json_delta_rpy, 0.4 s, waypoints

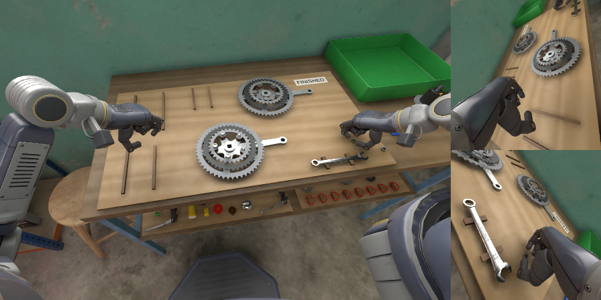R 424 -463 12, 0 0 -100, 86 52 0, 12, tips 17 28 106, 17 67 108, 6 43 74, -10 40 66, -21 39 59. L 451 144 100, 0 0 -100, -64 77 0, 19, tips 17 -23 106, 17 -71 108, 6 -44 74, -10 -40 66, -21 -39 60. Base. Camera 103 -12 536, 55 -8 -83, -15 -99 0

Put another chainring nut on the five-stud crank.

{"right": {"position": {"x": 0.0, "y": 0.0, "z": -4.0}, "rotation": {"roll": 0.0, "pitch": 0.4, "yaw": 0.0}, "thumb": {"thumb_x": 0.0, "thumb_y": 0.1, "thumb_z": 0.0}, "index": {"index_x": 0.0, "index_y": 0.0, "index_z": -0.1}, "middle": {"middle_x": 0.0, "middle_y": 0.0, "middle_z": 0.1}, "ring": {"ring_x": -0.1, "ring_y": 0.1, "ring_z": -0.8}, "little": {"little_x": 0.5, "little_y": 0.2, "little_z": -0.5}}, "left": {"position": {"x": 0.1, "y": 0.3, "z": 0.1}, "grip": 0.21, "thumb": {"thumb_x": -0.3, "thumb_y": 0.8, "thumb_z": 1.0}, "index": {"index_x": -0.1, "index_y": 0.0, "index_z": -0.1}, "middle": {"middle_x": 0.0, "middle_y": 0.0, "middle_z": -0.7}, "ring": {"ring_x": -0.1, "ring_y": 0.1, "ring_z": -0.3}, "little": {"little_x": -0.5, "little_y": -0.3, "little_z": -0.6}}, "base": {"forward": -0.1, "left": -0.2, "turn_left": 0.0}}
